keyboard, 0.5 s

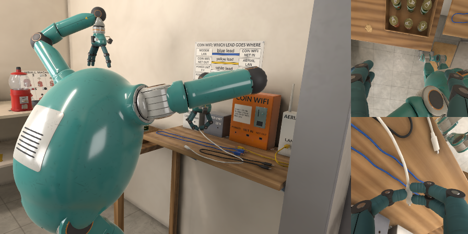R 123 320 1158, -7 99 9, -99 -6 -14, 5, tips 0 -13 130, 12 8 131, -12 10 131. L -383 42 1314, 0 100 0, 79 0 -61, 126, tips 0 75 145, 12 -74 147, -12 -74 147. Base. Camera 1209, 1 22 97, 100 -4 0

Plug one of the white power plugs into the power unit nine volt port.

R> d18 f6 w89 e37 x5 thumb 0 2 -2 index 0 -2 -1 middle 0 -2 -2
